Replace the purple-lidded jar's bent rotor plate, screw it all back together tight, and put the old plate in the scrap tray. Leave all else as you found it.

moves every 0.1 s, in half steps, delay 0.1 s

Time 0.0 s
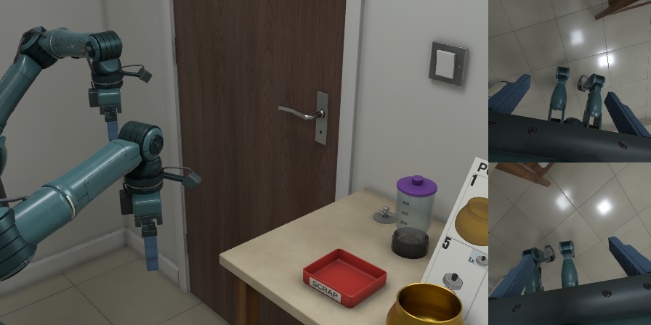C524 R454654499501600500519500402110e412612437 L424638589500600500519500402110e373597642

hold
R500496500 L500496500
R500486500e500486500 L500486500e500486500
R500470500e500468500 L500470500e500468500
R500456500e500456500 L500456500e500456500
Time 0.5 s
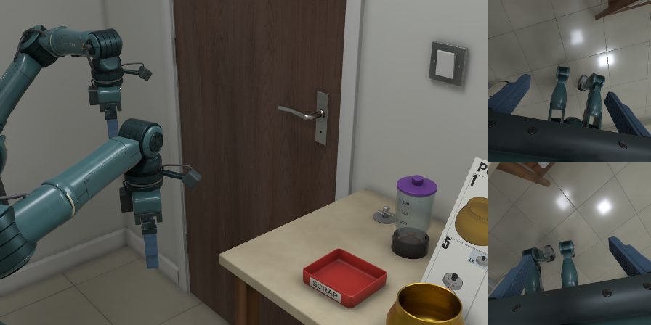C524 R454651499501600500519500402110e412609438 L425635589500600500519500402110e373594642

R500448500e500454502 L500446500e500454498
R500448500e500456502 L500448500e500456498
R500454500e500456500 L500454500e500458500
R500456500e500456500 L500458500e500458500
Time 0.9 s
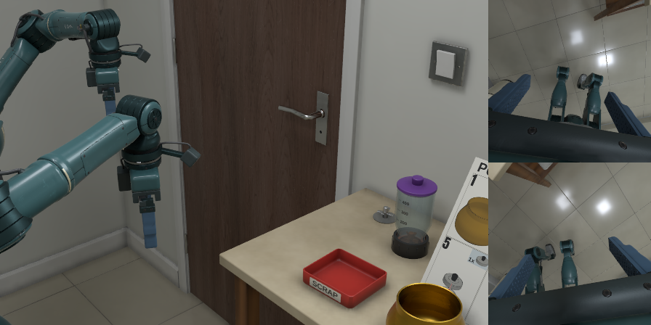C524 R454640499501600500519500402110e412599438 L424624589500600500519500402110e373585641

R500458500e500458500 L500460500e500458500
R500460500e500460500 L500460500e500458500
R500462500e500458500 L500460500e500458500
R500460500e500458500 L500458500e500458500
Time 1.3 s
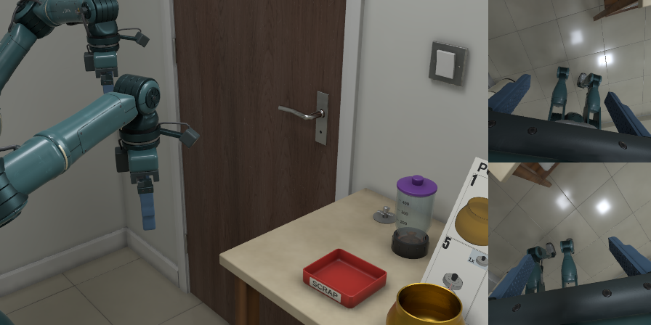C524 R454631499501600500519500402110e412590438 L424616589500600500519500402110e373576641

R500458500e500458500 L500460500e500458500
R500464500e500460500 L500464500e500460502
R500474500e502466498 L500474500e501464504
Re502482498
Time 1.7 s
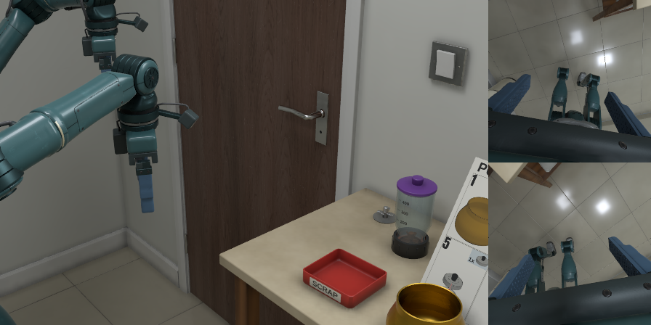C524 R454624499501600500519500402110e412582438 L424608589500600500519500402110e373567642

L500498500
hold
R500498500
hold
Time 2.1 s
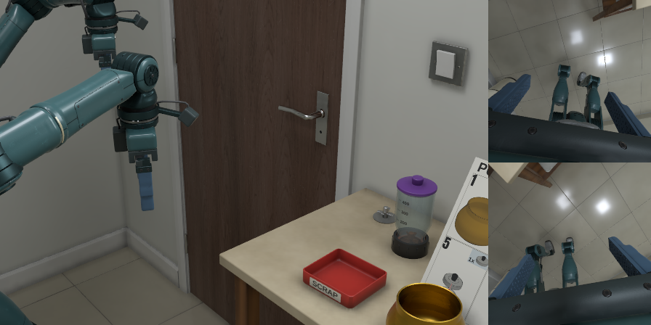C524 R454624499501600500519500402110e412582437 L424608589500600500519500402110e373567642

hold
B504503495
B511508485
B519513474
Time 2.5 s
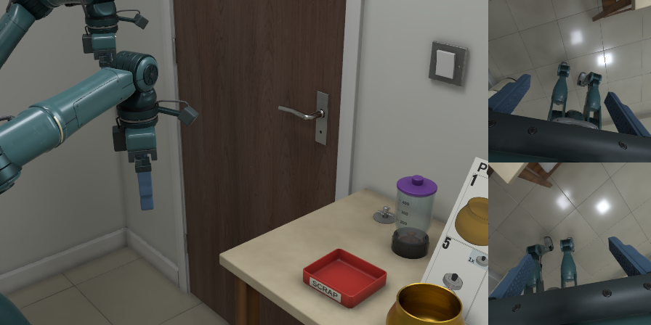C524 R455624498501600500517500402110e412582438 L426608589500600500518500402110e377567643

B527518464
B534522455
B540526447
B545529440
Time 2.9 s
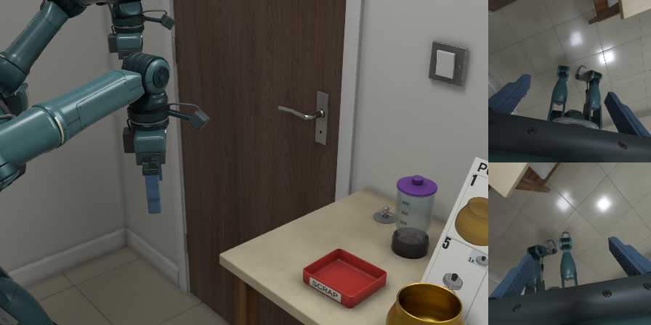C524 R460624495501600500507500400110e411582439 L442608588500600500507500400110e394567646

B549532435
B551533431
B553534429
B553533430
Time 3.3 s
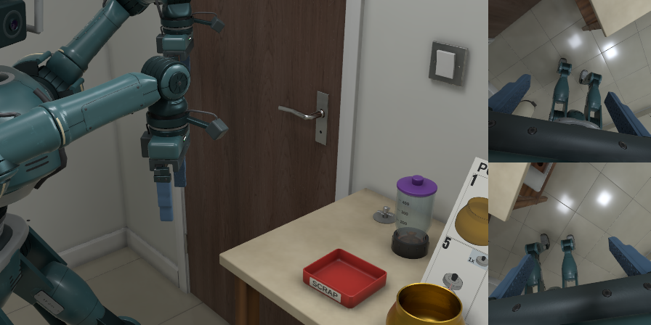C524 R469624488501600500488500401110e410582442 L469608583500600500488500401110e432567649

B553533431
B550531434
B546530438
B540527445
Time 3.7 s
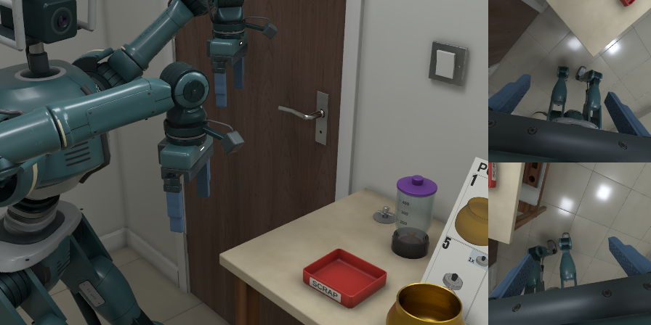C524 R477624478501600500466500406110e409582447 L498608571500600501466500406110e481567642

B534523453
B528518462
B521513473
B513509483
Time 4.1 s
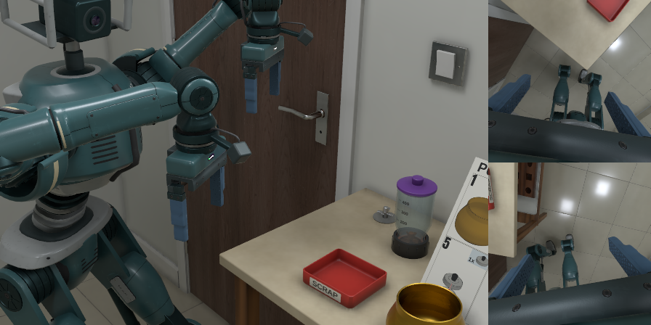C524 R480624472501600500455500411110e409582449 L512608562500600501456500410110e503567635

hold
hold
hold
hold
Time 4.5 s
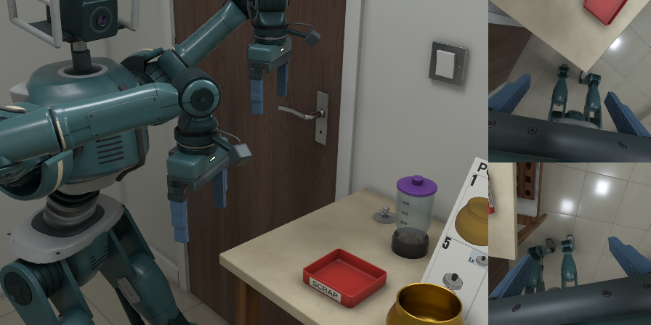C524 R480624472501600500454500411110e409582449 L512608561500600501454500411110e505567634

hold
hold
hold
L510512498497498494496
L526526495494498489500
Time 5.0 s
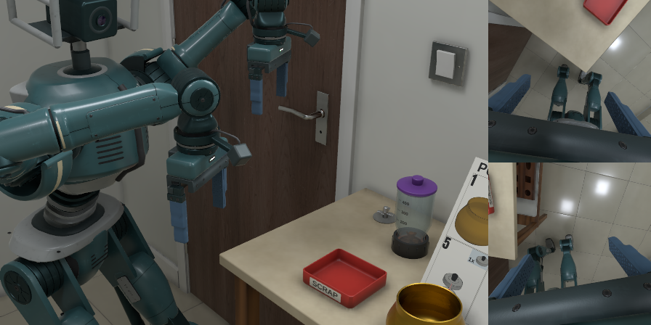C524 R480624471501600500454500411110e409582449 L513608561500600500455500411110e505567634

L548550493490496481500
L566568492487492472500
L577582489484490466500e512526522
L581582489483490465500
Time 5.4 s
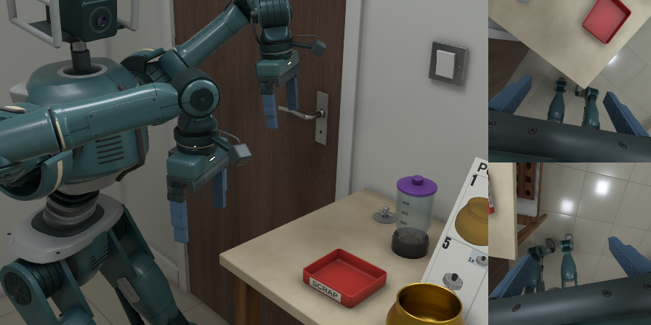C524 R480624471501600500454500411110e409582449 L524620559517598493459500409106e508572638

L582584491485492464500
L582584491485492462500
L582584491485490462500
L584584490485490462500
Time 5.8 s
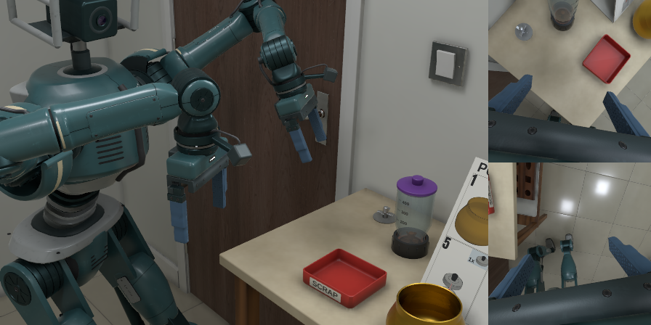C524 R480624472501600500454500411110e409582449 L541638557542589485465501406106e512579640

L584582490487490462500
L582582491486492460500
L581582489486492460500e534572477
L580582491487492462500
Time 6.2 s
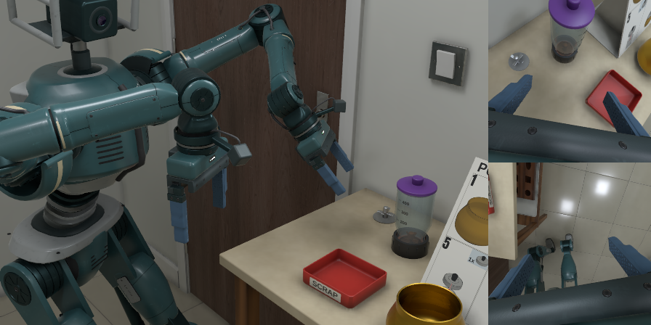C524 R480624471501600500454500411110e409582449 L558655555566573480471501404106e518590635

L578576493489490463500
L570570493491490463500
L554552494492494471500
L534534498495496483500
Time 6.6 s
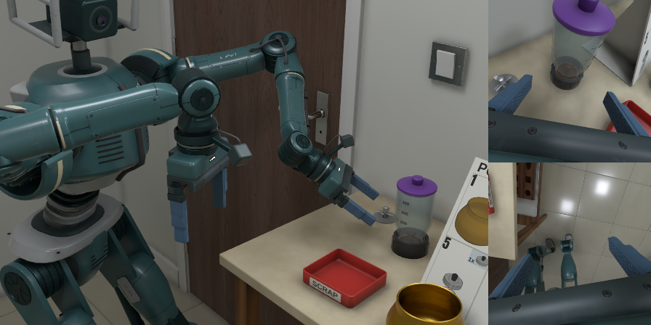C524 R480624471501600500454500411110e409581449 L573671554583552481477501403106e523604628

L518514501496498491500
L506506499499500496500
hold
hold
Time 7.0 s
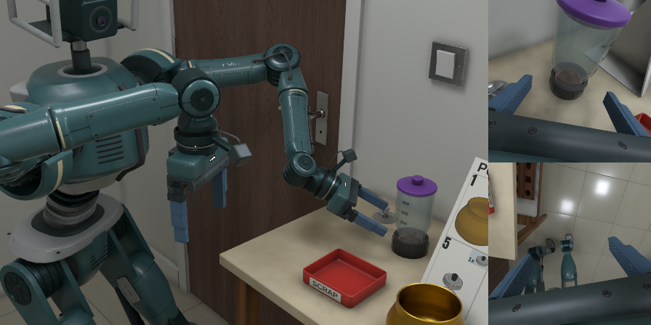C524 R480624471501600500454500411110e409581449 L577674554586547481478500402106e523607627

L514512497
L529526492
L550544486
L566550482
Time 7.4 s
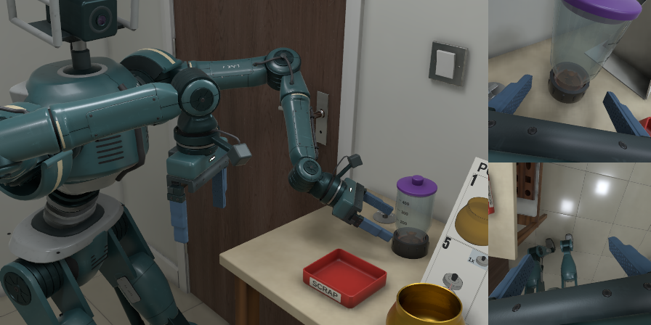C524 R480624472501600500454500411110e409581449 L581677553586547481478500402106e524609625

L562540484
L547522489
L525506493
hold
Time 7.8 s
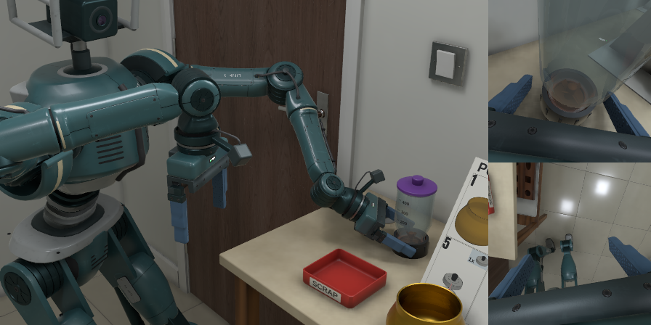C524 R480624472501600500454500411110e409581449 L593685550586547481478500402106e524616618

hold
L500500502500498500460
L500500502500498500460
L500500500500500500463
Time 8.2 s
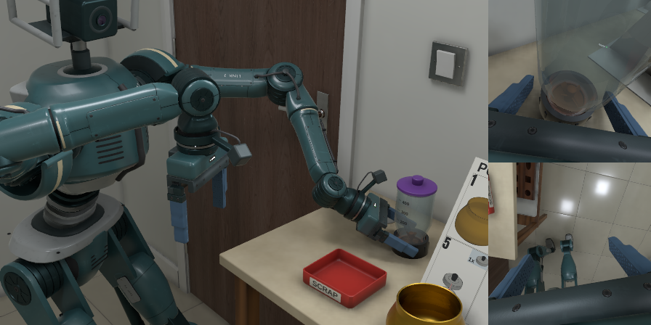C524 R480624472501600500454500411110e409581449 L593685550586547481479500402093e524616618

hold
L500500500
hold
hold
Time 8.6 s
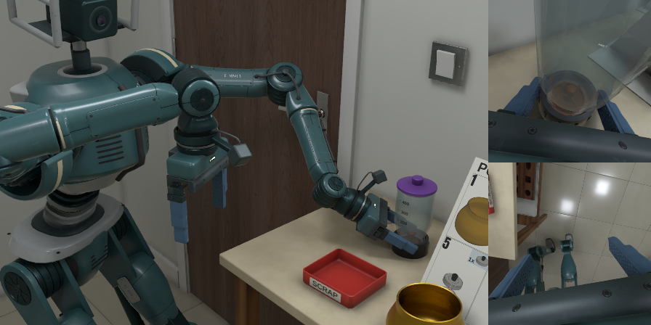C524 R480624471501600500454500411110e409581449 L593685550586547481478500402078e524616618

hold
L500486500
L498468500
L496442499
L483430497e497452517
L452434493e495452519
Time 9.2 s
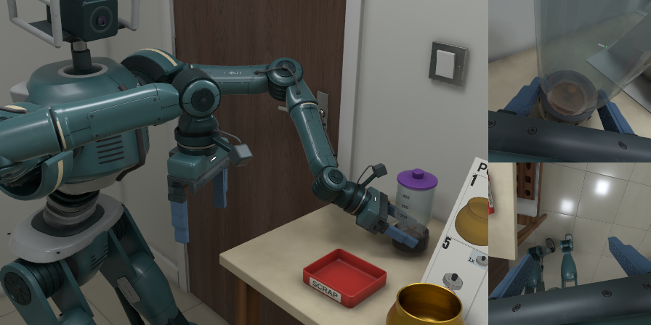C524 R480624471501600500454500411110e409581449 L592677550586547481479500402078e524609621

L419450491500502500500e495460517
L398472489500506500500e496474511
L388488487500506498500
L385500485500506498500
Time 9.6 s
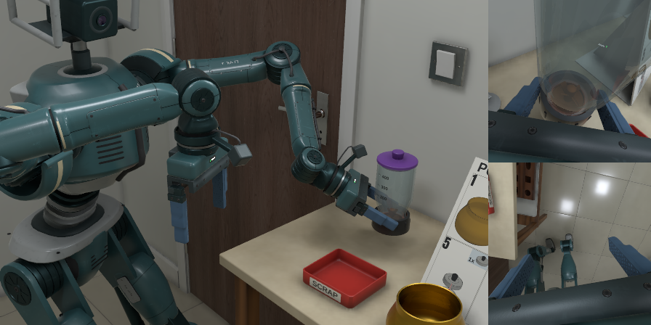C524 R480624471501600500454500411110e409582449 L578668548586547479476500403078e523603623

L387500483500508500500
L383502485500508500500
L385500485500506500500
L383502485500506500500
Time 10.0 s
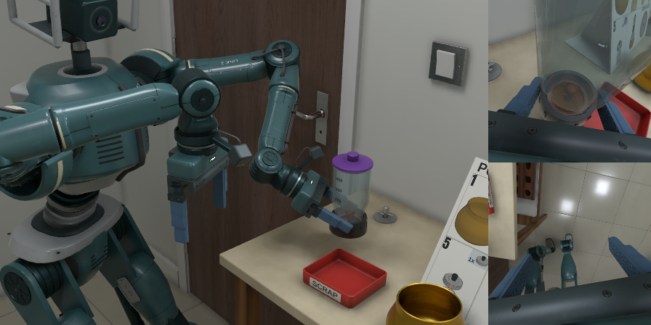C524 R480624472501600500454500411110e409582449 L550668545585547474471500404078e523603619

L387502485500506500500
L387510485500508500500
L395522485500506500500
L417544489500504500500
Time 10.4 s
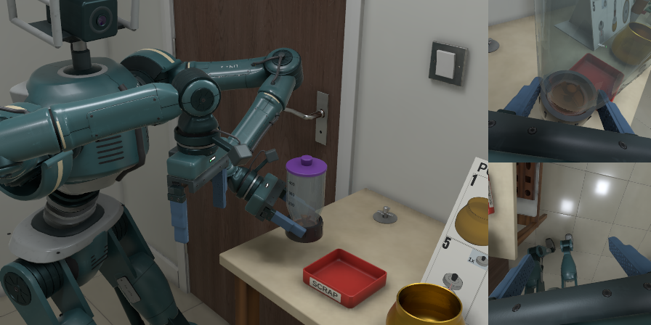C524 R480624471501600500454500411110e409582449 L527669542583547470466500406078e523608606

L437560491e487542429
L464556495e484518438
L479540498
L492520500
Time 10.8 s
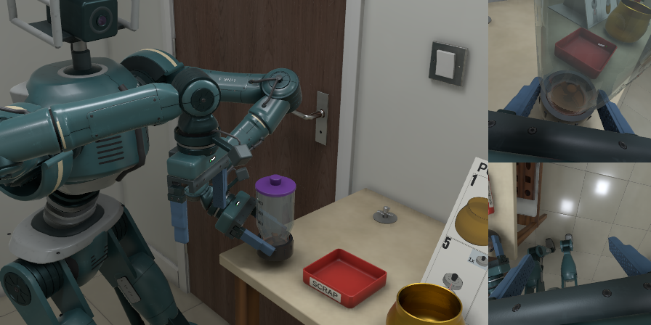C524 R480624471501600500454500411110e409582449 L516680540583547469465500406078e520614594

hold
L500498500
hold
hold
L500502500
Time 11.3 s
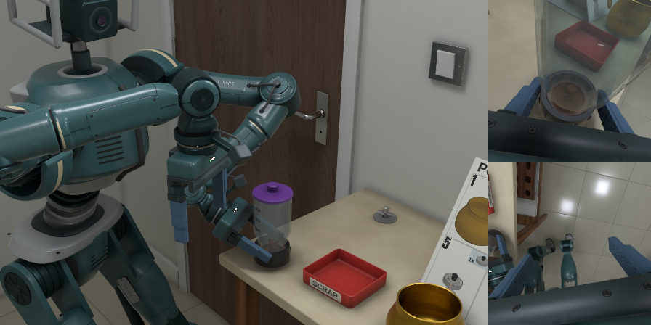C524 R480624471501600500454500411110e409582449 L515682540583547469465500406078e520614594

L500506500
L498510500
L498510500
L500510500
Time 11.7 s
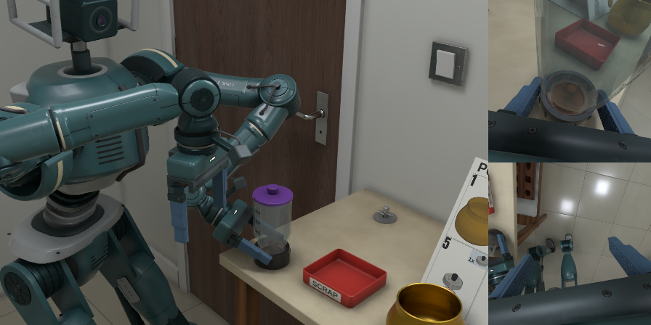C524 R480624471501600500454500411110e409582449 L515684540583547469465500406078e520616593

L500510500
L500498500500500500500
hold
hold
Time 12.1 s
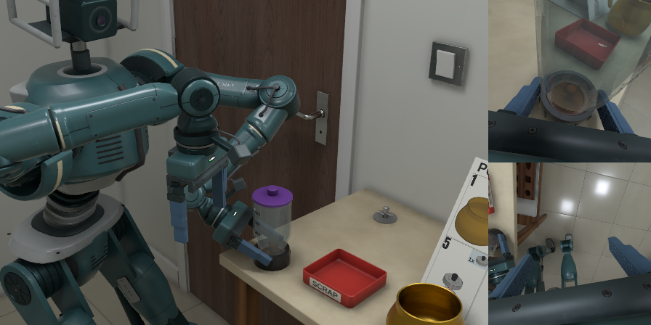C524 R480624471501600500454500411110e409582449 L515684540583547469465500406078e520616593

hold
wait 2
R503502507500514500494 L498500500
R507504517500532500500
R514506530500558500500
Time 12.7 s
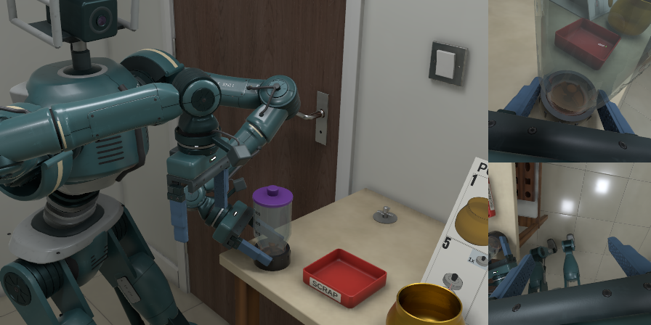C524 R481624473501600500445500417104e410581450 L515684540583547469466500406078e520616593

R520508541500582500500e524478518
R523512549500596500500e529470525
R524512550498602500500e532470529
R524512552500606500500e532470531
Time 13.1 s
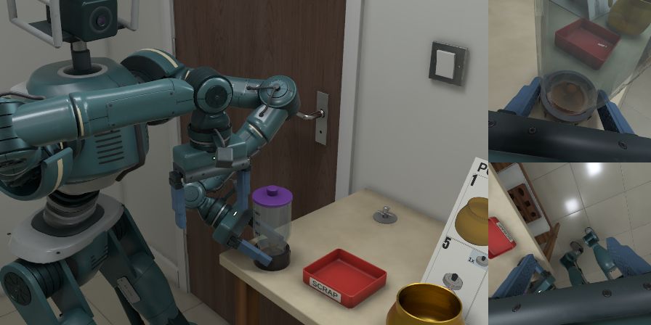C524 R486627483500600499405500467104e416576455 L515684540583547469465500406078e520616593

R524510552500606500500e533470533
R526510552500606500500e533470536
R526512552500606500500e532470539
R524512552500606498500e531470543
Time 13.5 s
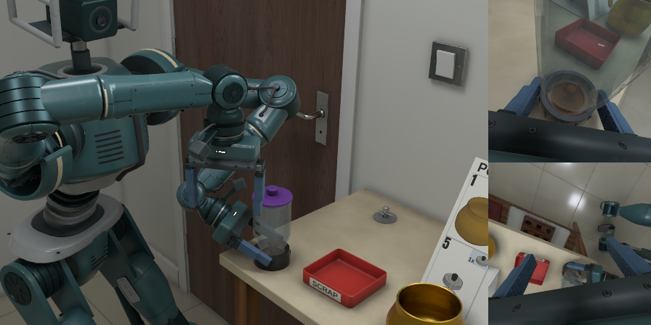C524 R491629494499600500409500542104e423569462 L515684540583547469465500406078e520616593

R524512552500604498500e531470545
R524512552500604500500e532472549
R526512552500606500500e533472555
R524512552500606500500e529474558
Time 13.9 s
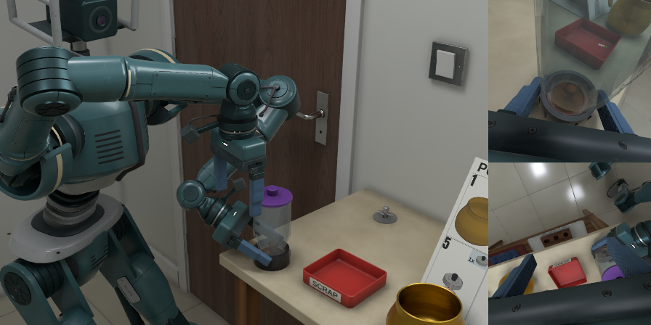C524 R496632505499600500464500593104e430563473 L515684540583547469465500406078e520616593

R524510552500604498500e528474560
R524512552498604500500e532488549
R526512550500604500500e531494547
R526514550500604500500e531498545
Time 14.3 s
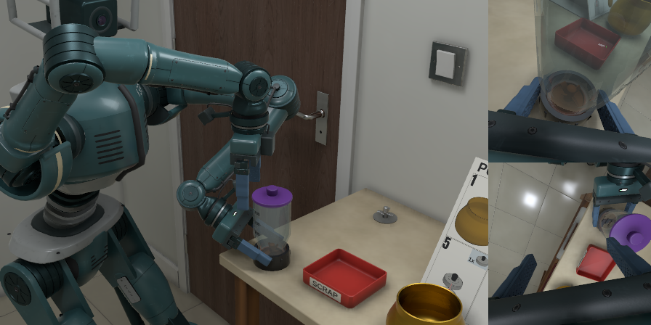C524 R502634516499600500539500592104e437560484 L515684540583547469465500406078e520616593

R526510552500606498500e529498547
R525512554500606498500e528498552
R524512552498604500500e528502550
R526512550500604500500e528504552
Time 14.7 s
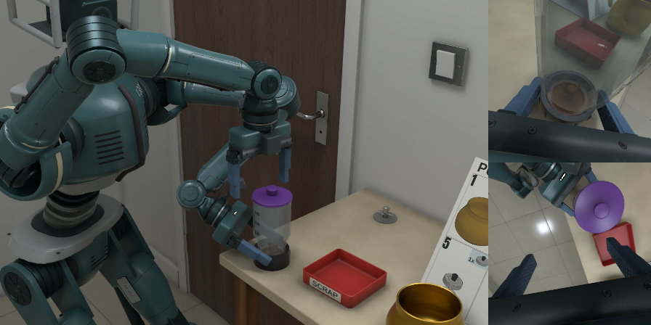C524 R507637527500600500592500539104e443560495 L515684540583547469465500406078e520616593

R526512550500604500500e529510543
R524512550500600498500e529516535
R521512547500594500500e524512540
R517508535500572500500e516506540
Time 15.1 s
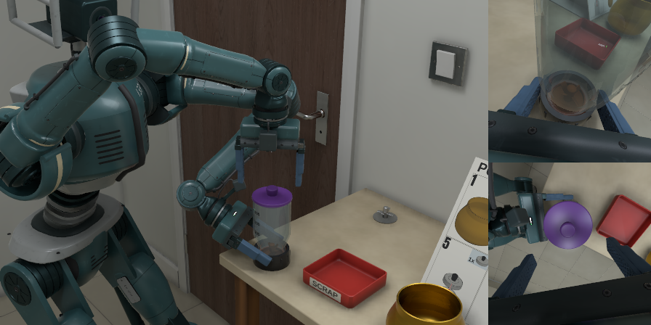C524 R512640538500600500595500469104e449562504 L515684540583547469465500406078e520616593

R512504522500546500500
R506502509500522498500
hold
R500500500500500500500
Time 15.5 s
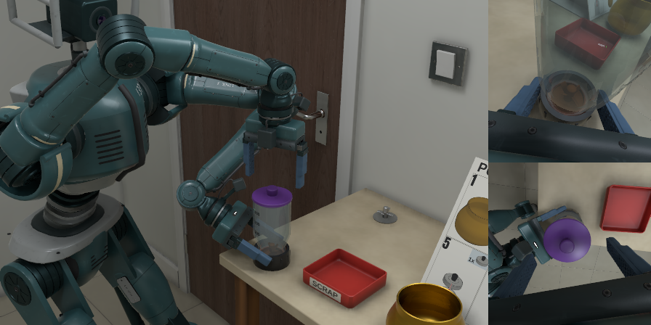C524 R513640541500600500586500449104e450562508 L515684540583547469465500406078e520616593

hold
hold
R498514500500502500497
R496530501500506500497
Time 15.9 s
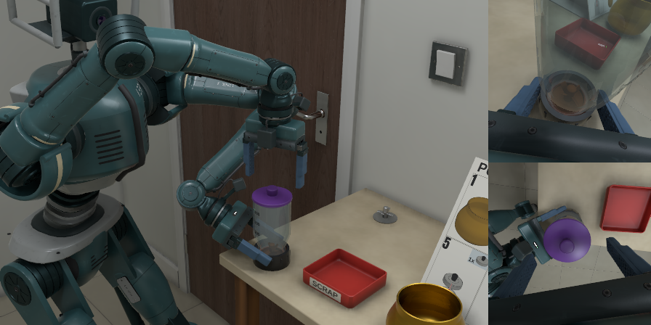C524 R513641541500600500586500448101e450563508 L515684540583547469465500406078e520616593

R496546501500510500500
R496554503500514500500
R496550503500512500500
R496540503500508500500
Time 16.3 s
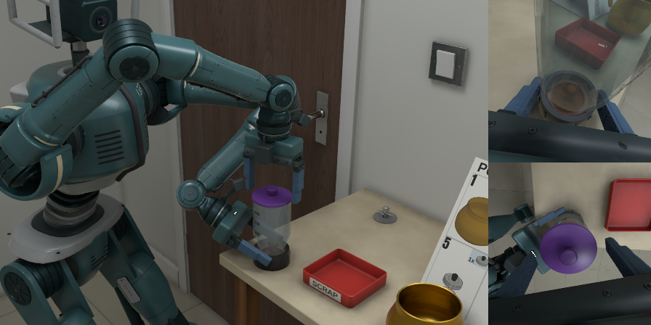C524 R513652541500600500581500442101e453565509 L515684540583547469465500406078e520616593

R498520500
R498508500500502500500
hold
R500500500500500500469
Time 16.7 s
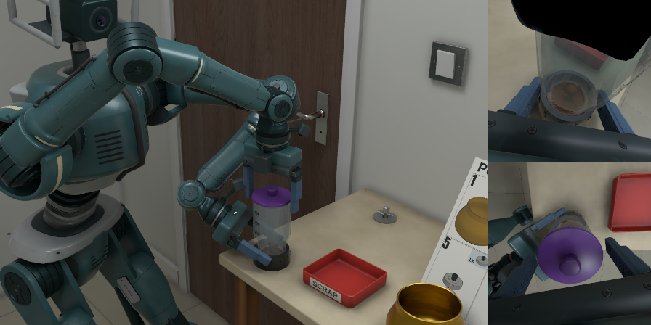C524 R512654541500600500580500440101e453566510 L515684540583547469465500406078e520616593

hold
hold
hold
hold
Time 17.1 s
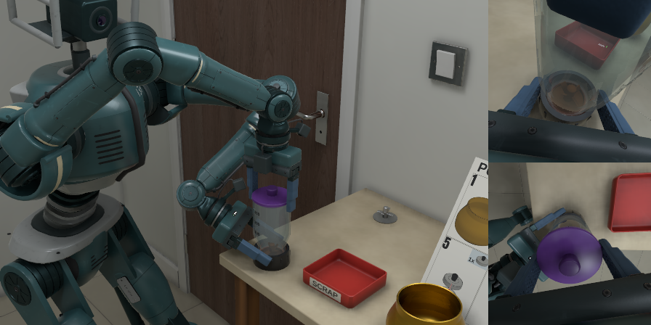C524 R512654541500600500580500440082e453566510 L515684540583547469465500406078e520616593

hold
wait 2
R500502500500484500500
R500502500500466500500e506512477
R500504498500444500500
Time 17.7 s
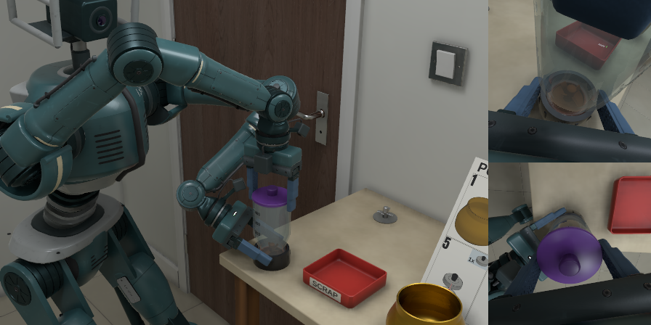C524 R512654541500600500586500449082e454567508 L515684540583547470467500406078e520616593

R500504498502424500500
R500504500500406500500
R500504500500394500500
R500504500500390500500
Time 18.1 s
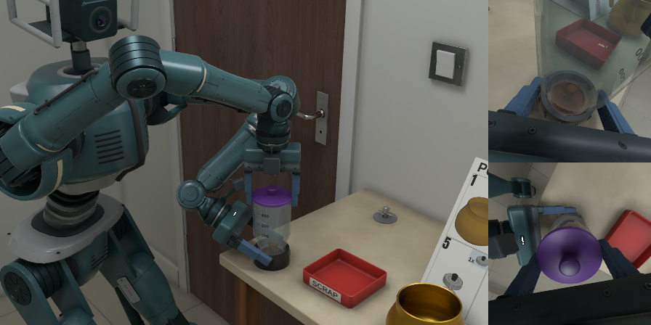C524 R513654541500600500600500510082e456571501 L515684540583547470466500406078e520616593

R500504500502390500500
R498504500502390500500 L500498500
R498504500500390500500
R500504500500390500500
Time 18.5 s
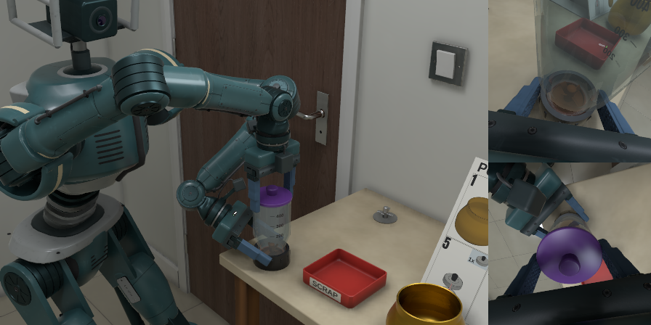C524 R513654541500600500564500577082e457576495 L515684540583547469466500406078e520616593

R500504500500390502500
R500504500502390502500
R498504500502392500500
R498504500500390500500
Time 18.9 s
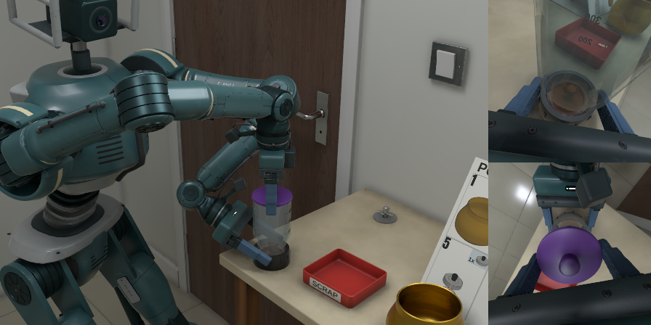C524 R513654541500600500490500599082e459582491 L515684540583547469465500406078e520616593

R498504500500390502500
R500504500502392502500
R500504500502390502500e504522489
R498504500500388502500
